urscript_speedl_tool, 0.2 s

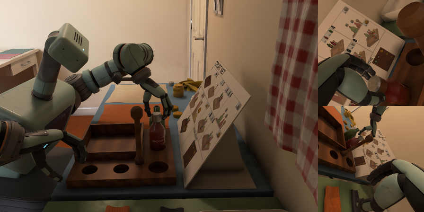R -187 311 461, 40 91 8, 63 -34 70, 40, tips 13 13 104, 18 66 105, 4 65 105. L -15 340 781, 0 100 0, -92 0 40, 38, tips 12 -14 104, 18 -64 105, 3 -64 105. Base. Camera 482, -1 37 93, 100 2 0

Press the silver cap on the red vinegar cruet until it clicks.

speedl(in_tool([0.000, 0.000, 0.000, 0.00, 0.00, 0.00]), a=5) # right
rq_move(129) # right
set_thumb([0.000, 0.000, 0.000]) # right
set_index([0.000, 0.000, 0.000]) # right
set_middle([0.000, 0.000, 0.000]) # right
speedl(in_tool([0.000, 0.000, 0.000, 0.00, 0.00, 0.00]), a=5) # left
rq_move(95) # left
set_thumb([-0.002, -0.003, 0.001]) # left
set_index([0.000, -0.007, 0.000]) # left
set_middle([0.000, -0.005, 0.000]) # left
set_base([0.000, 0.000, 0.00])
